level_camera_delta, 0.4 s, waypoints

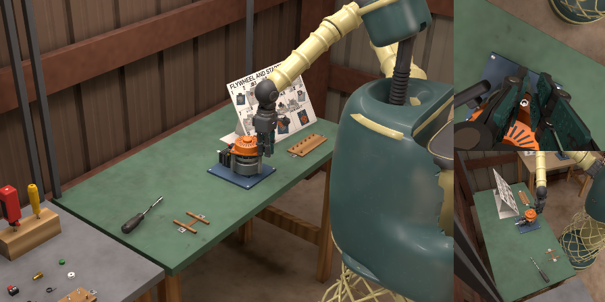R 145 1146 1980, 1 100 -1, -49 0 -87, 14. Base. Camera 1279, 0 50 86, 100 0 0

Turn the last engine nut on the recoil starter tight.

R500500500500500500486 B500500500
